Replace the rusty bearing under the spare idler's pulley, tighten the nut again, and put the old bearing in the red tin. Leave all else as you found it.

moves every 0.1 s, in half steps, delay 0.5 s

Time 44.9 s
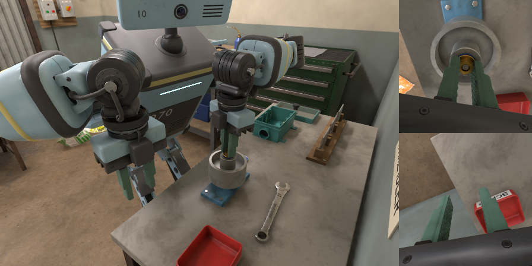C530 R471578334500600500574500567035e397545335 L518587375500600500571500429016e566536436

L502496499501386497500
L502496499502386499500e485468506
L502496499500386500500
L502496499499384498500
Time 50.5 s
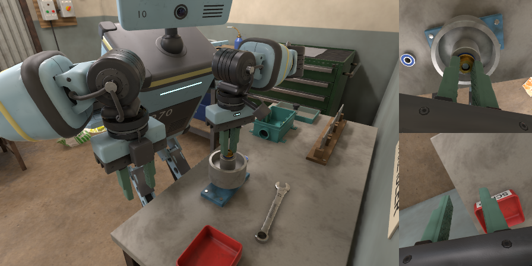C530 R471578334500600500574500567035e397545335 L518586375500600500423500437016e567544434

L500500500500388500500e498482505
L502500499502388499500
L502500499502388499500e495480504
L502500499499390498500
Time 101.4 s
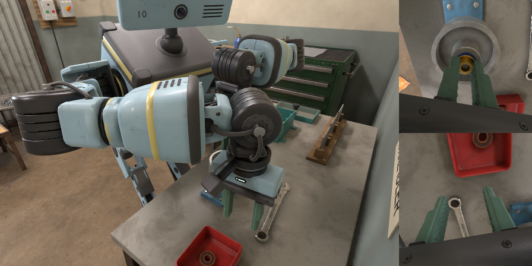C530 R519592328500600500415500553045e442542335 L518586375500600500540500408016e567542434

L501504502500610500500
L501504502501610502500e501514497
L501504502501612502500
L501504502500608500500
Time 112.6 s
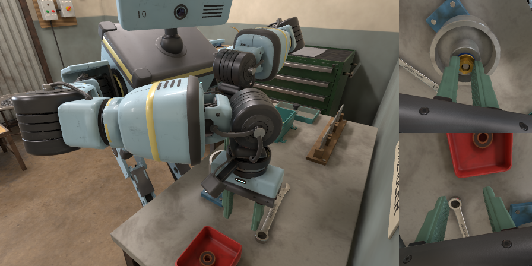C530 R519592328500600500415500553045e442542335 L518587375500600500497500600017e563527438

L501500502500606500500
L501500502500610500500
L501500502500610500500e507522495
L501500502500610500500
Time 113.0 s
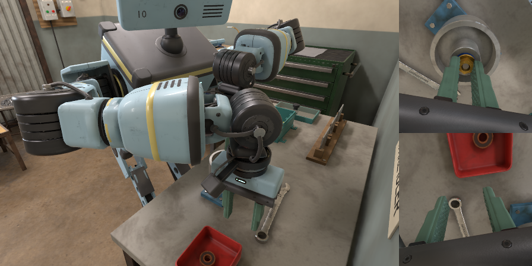C530 R519592328500600500415500553045e442542335 L518587375500600500524500597016e564530437

L501500502501612502500e506518498
L501500502501612502500
L502500504500610500500
L502500504500610500500e502516495
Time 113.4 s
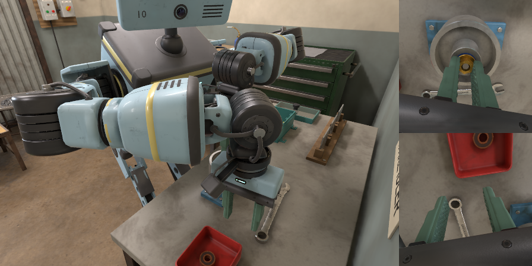C530 R519592328500600500415500553045e442542335 L518587375500600500587500549016e565534436

L502500504500612500500
L503500503500612500500
L503500503500610500500e500512496
L503500503500610500500
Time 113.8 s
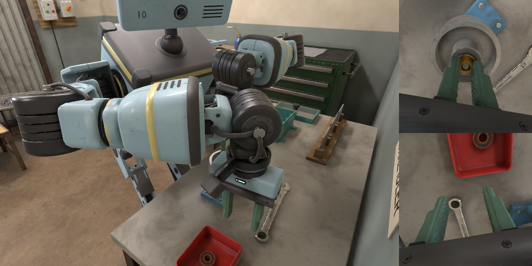C530 R519592328500600500415500553045e442542335 L518587375500600500595500468016e566539435

L503500501500612500500
L503500501500610500500e501512497
L503500501500610500500
L504500500500612500500
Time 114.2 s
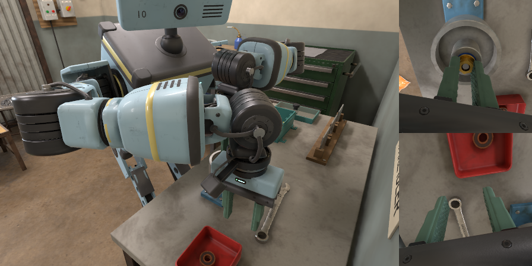C530 R519592328500600500415500553045e442542335 L518587375500600500540500408016e567542434

L504500500500612500500e502510499
L502500499500610500500
L502500499500610500500
L502500499500612500500e502508499
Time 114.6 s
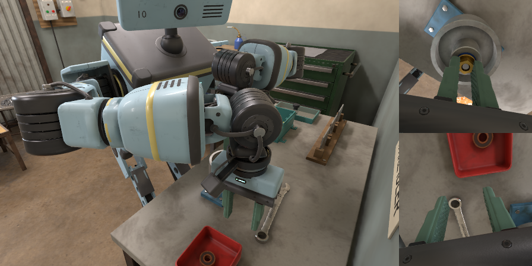C530 R519592328500600500415500553045e442541335 L518587375500600500459500409016e567545434

L502500499500608500500
L502500499500598500500
L502500499501582502500
L502500499501548502500
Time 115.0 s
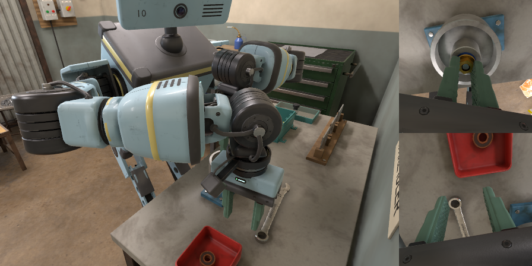C530 R519592328500600500415500553045e442541335 L518587376500600500408500460016e567547433

L500500500500518500500
Le501492502
hold
hold
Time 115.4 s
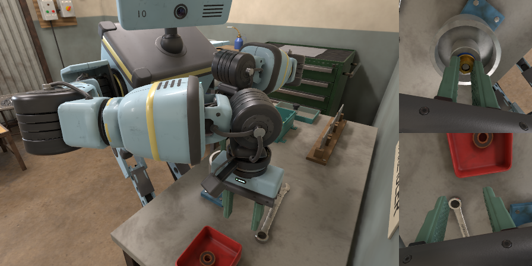C530 R519592328500600500415500553045e442542335 L518587376500600500409500541016e567550432

L500500500500498500511
hold
hold
hold
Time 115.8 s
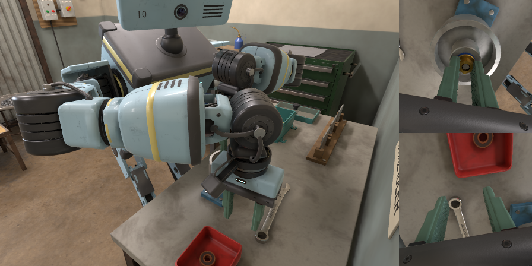C530 R519592328500600500415500553045e442542335 L518587376500600500412500548016e567550433

hold
hold
L500500500500494500500
L500500500500464500500
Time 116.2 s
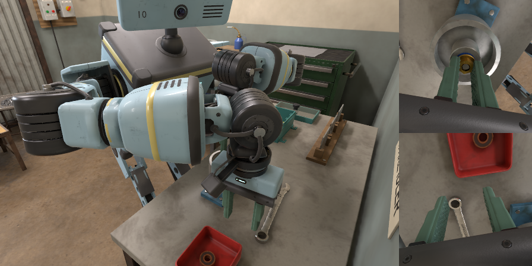C530 R519592328500600500415500553045e442542335 L518587376500600500412500547016e567549433

L500500500500430500500
L500500500500408500500e503492503
L500500500500396500500
L500500500499390498500
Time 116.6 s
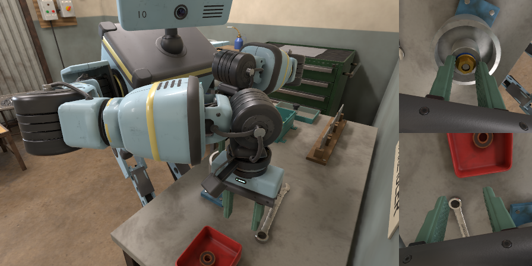C530 R519592328500600500415500553045e442542335 L518587376500600500411500546027e567549433

L500500500499388498500e499484503
L500500500500388500500
L500500500500388500500
L502500499500390500500e499484503
